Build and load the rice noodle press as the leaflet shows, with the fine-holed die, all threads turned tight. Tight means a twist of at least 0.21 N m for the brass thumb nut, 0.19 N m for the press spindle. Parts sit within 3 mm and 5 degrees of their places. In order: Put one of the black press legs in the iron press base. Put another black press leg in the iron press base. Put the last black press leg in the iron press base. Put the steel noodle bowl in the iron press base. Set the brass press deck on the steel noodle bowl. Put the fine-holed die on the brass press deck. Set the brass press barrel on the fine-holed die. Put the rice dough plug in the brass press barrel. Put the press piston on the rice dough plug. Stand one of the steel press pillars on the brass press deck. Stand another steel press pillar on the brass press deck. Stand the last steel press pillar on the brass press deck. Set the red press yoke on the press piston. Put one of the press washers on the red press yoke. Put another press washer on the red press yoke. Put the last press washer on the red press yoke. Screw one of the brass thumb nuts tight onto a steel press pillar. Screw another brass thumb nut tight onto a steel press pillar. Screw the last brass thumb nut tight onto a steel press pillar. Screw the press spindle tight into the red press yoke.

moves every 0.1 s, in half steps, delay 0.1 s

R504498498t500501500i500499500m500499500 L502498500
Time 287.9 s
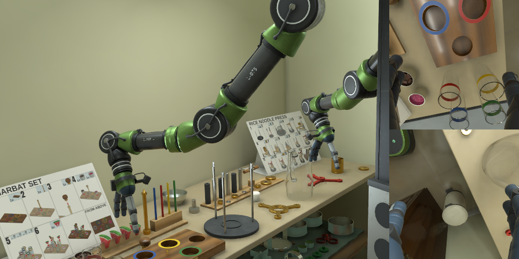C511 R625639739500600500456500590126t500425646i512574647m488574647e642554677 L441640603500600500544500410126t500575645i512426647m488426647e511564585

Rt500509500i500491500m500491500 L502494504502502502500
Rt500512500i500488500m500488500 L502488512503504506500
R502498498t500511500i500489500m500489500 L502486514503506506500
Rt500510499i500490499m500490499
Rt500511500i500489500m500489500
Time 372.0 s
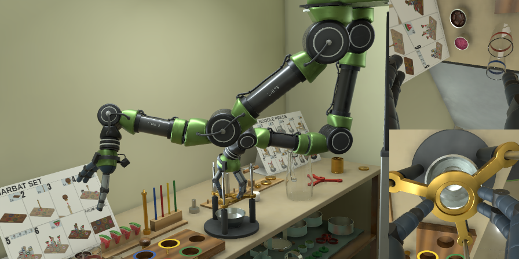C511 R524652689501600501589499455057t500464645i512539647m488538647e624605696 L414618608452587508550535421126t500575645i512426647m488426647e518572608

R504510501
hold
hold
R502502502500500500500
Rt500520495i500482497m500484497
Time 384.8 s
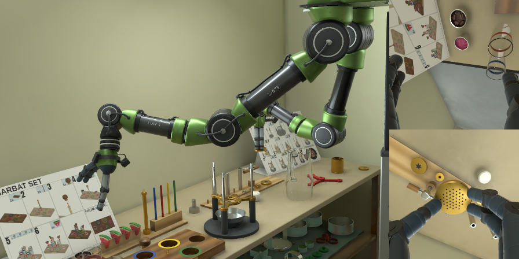C511 R562629781501600501494501400033t500475645i512525647m488524646e623604713 L414617608452587508550535421126t500575645i512426647m488426647e518572608

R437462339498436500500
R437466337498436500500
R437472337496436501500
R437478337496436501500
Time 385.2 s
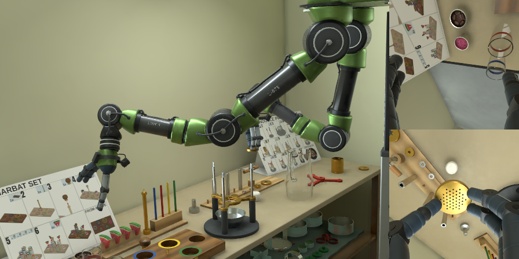C511 R552622755501600501529501404033t500475645i512525647m488524646e627606705 L414617608452587508550535421126t500575645i512426647m488426647e518572608

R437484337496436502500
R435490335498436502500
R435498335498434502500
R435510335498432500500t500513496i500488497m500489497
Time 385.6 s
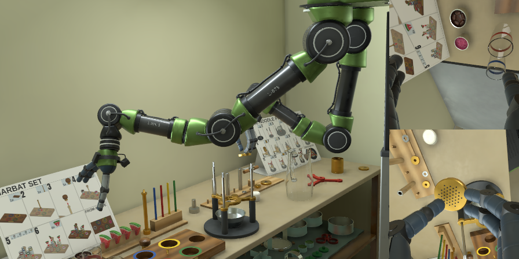C511 R541620728500600501561501421016t500484642i512517644m488516644e627606701 L414617608452587508550535421126t500575645i512426647m488426647e518572608

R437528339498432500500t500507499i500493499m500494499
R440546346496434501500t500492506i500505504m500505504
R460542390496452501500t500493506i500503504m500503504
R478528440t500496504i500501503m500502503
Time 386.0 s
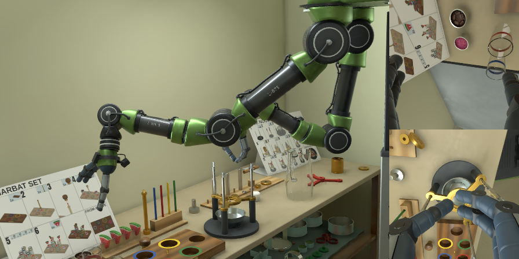C511 R531624703501600501586500449008t500488643i512512645m488513645e624606698 L414618608452587508550535421126t500575645i512426647m488426647e518572608

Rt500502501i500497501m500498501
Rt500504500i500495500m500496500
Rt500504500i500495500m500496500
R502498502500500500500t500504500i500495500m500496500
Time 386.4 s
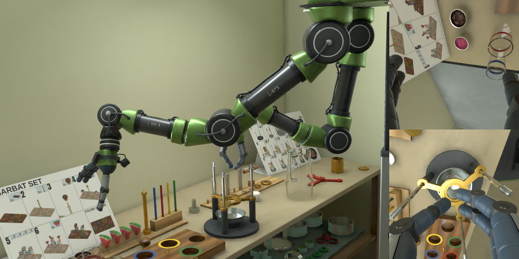C511 R529626698500600500590500455006t500488645i512510647m488512646e624605697 L414617608452587508550535421126t500575645i512426647m488426647e518572608

Rt500504500i500495500m500496500
R502500504t500499500i500502500m500500501
R500510514500504500500t500498500m500501500
R498520529500508500500
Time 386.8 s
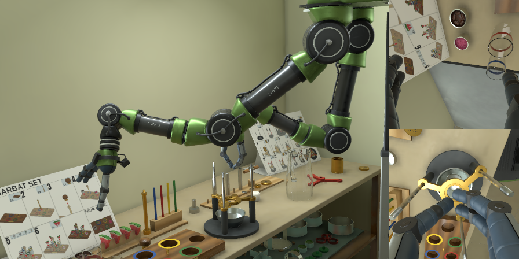C511 R529626698501600500590500455001t500490645i512507647m488509647e624605697 L414618608452587508550535421126t500575645i512426647m488426647e518572608

R494534549500512500500
R489546570500516502500
R485560591500518502500
R480570609500520502500
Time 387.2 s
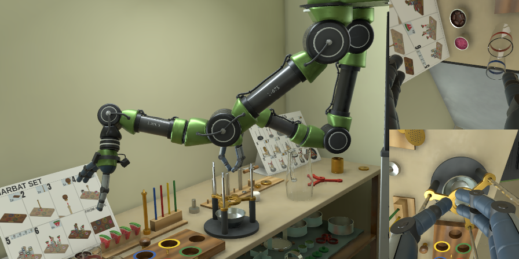C511 R527632706501600500586499449004t500489645i512510647m488510646e624605698 L414617608452587508550535421126t500575645i512426647m488426647e518572608

R477578622500522500500
R478584626500522500500
R479588622500522502500
R481588607502520502500
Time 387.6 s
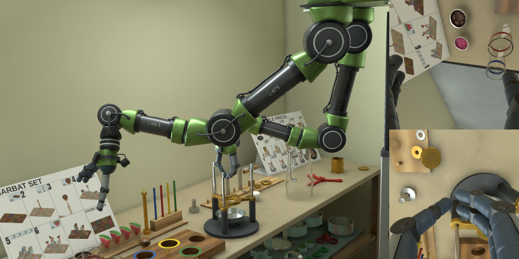C511 R523645725501600499580499439004t500489645i512510647m488510646e622605701 L414617608452587508550535421126t500575645i512426647m488426647e518572608

R485584587502518502500
R491574560502514502500
R496560535502510502500
R500544516
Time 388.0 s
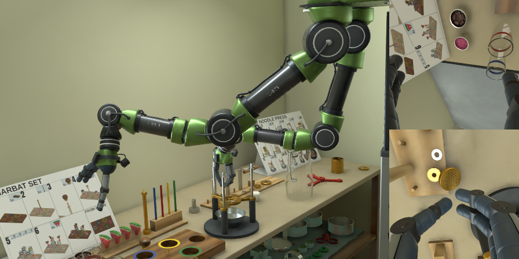C511 R521659739501600499573499432004t500489645i512510647m488510646e617604704 L414618608452587508550535421126t500575645i512426647m488426647e518572608

hold
hold
hold
R502500500
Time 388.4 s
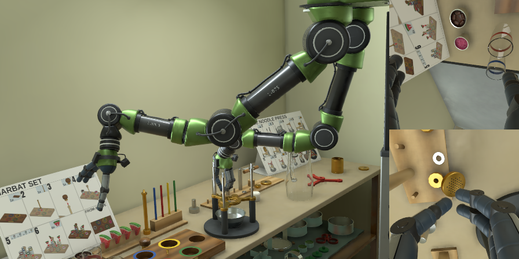C511 R520663740500600500572500431004t500489645i512510647m488510646e617604705 L414618608452587508550535421126t500575645i512426647m488426647e518572608

hold
Rt500497500i500503500m500503500
R506498503496506501500t500489500i500511500m500512500
R511496505490514501500t500481500i500519500m500520500
R519496508482526502500t500476500i500525500m500525500
R525494507476538503500t500480500i500521500m500521500
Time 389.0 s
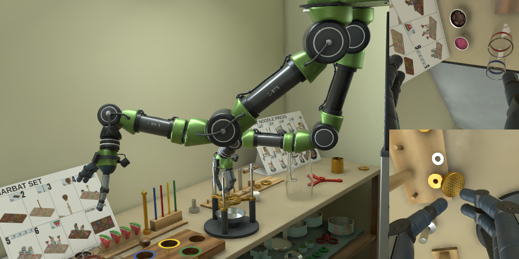C511 R521663740500600498570499429023t500479645i512519647m488519646e617604705 L414618608452587508550535421126t500575645i512426647m488426647e518572608

R531494504469550506500
R534494502463562507500
R532494498459572509500
R528492494457576510500
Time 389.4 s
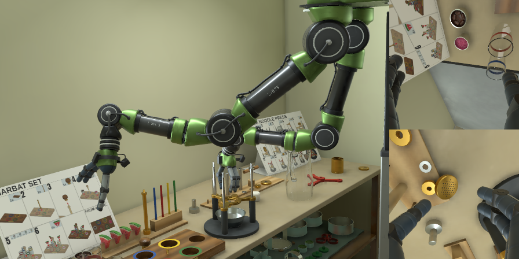C511 R525663741495598483551488415062t500460645i512539647m488539647e619604706 L414617608452587508550535421126t500575645i512426647m488426647e518572608

R521490491457580510500
R515490488457580510500
R508492487459582509500
R502492488463582511500
